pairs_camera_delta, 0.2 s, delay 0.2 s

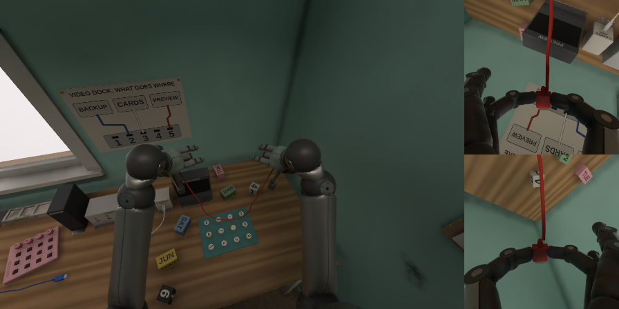R 157 31 647, 0 12 99, -89 -46 5, 16, tips 0 -19 129, 23 77 145, 0 14 131, -23 76 146. L -184 33 628, 0 7 100, -89 45 -3, 16, tips 0 20 129, 23 -77 145, 0 -14 131, -23 -77 146. Base. Head 0 44. Camera 1554, 0 -72 -70

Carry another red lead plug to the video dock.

R: position x=-3 y=+0 z=-2 rotation rx=+0.0 ry=+0.2 rz=-0.1 grip=-15 thumb thumb_x=+0 thumb_y=+7 thumb_z=-4 index index_x=+0 index_y=+0 index_z=+0 middle middle_x=+0 middle_y=-11 middle_z=-5 ring ring_x=+0 ring_y=+0 ring_z=+0 | L: position x=-3 y=+1 z=-1 rotation rx=+0.1 ry=+0.3 rz=-0.1 grip=-15 thumb thumb_x=+0 thumb_y=-8 thumb_z=-4 index index_x=+0 index_y=+0 index_z=+0 middle middle_x=+0 middle_y=+11 middle_z=-5 | base forward=-26 left=+77 turn_left=+11.5 | head pan=+0.1 tilt=+0.0
